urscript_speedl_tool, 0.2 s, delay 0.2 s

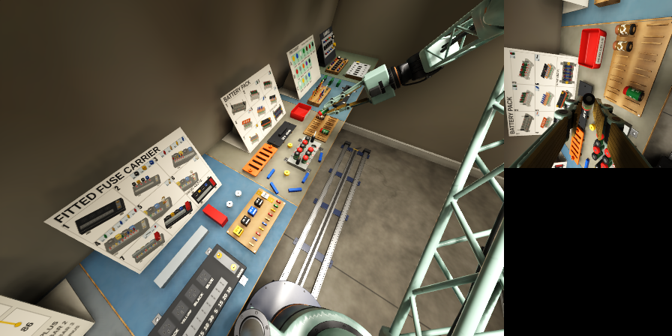R 391 492 743, -69 69 23, 59 72 -37, 24. Base. Camera 1513, 0 80 60, 100 0 0

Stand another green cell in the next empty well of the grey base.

speedl(in_tool([-0.131, -0.031, 0.015, -0.09, -0.30, -1.53]), a=5)
rq_move(233)
set_base([0.000, 0.000, 0.00])
